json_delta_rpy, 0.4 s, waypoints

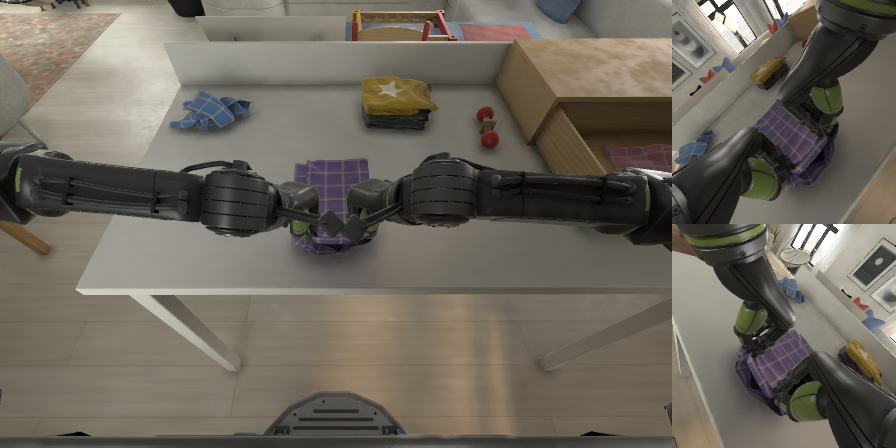R 409 -43 921, -1 6 -100, 87 49 2, 0, tips 16 43 124, 22 53 126, 2 49 124, -13 47 122, -28 49 109. L 406 49 920, -2 -6 -100, -95 31 0, 0, tips 14 -43 123, 22 -54 127, 3 -52 124, -13 -47 121, -27 -49 109. Base. Head 0 54. Camera 96 0 1376, 59 0 -81, 0 -100 0

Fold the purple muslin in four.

{"right": {"position": {"x": 34.0, "y": -1.3, "z": 28.0}, "rotation": {"roll": 0.0, "pitch": -0.2, "yaw": -0.7}, "thumb": {"thumb_x": 6.8, "thumb_y": 40.5, "thumb_z": -27.2}, "index": {"index_x": -5.1, "index_y": -30.2, "index_z": -16.1}, "middle": {"middle_x": 2.9, "middle_y": -8.7, "middle_z": -5.7}, "ring": {"ring_x": 0.0, "ring_y": 1.1, "ring_z": 0.0}, "little": {"little_x": 0.1, "little_y": 0.7, "little_z": 0.0}}, "left": {"position": {"x": 34.9, "y": -4.2, "z": 27.5}, "rotation": {"roll": 0.6, "pitch": -0.2, "yaw": 0.4}, "thumb": {"thumb_x": 7.4, "thumb_y": -38.4, "thumb_z": -25.1}, "index": {"index_x": -4.2, "index_y": 28.6, "index_z": -14.3}, "middle": {"middle_x": 1.0, "middle_y": 8.7, "middle_z": -4.8}, "ring": {"ring_x": -0.1, "ring_y": -0.4, "ring_z": 0.3}, "little": {"little_x": 0.1, "little_y": 0.0, "little_z": 0.0}}, "base": {"forward": 0.5, "left": 0.5, "turn_left": 0.0}}
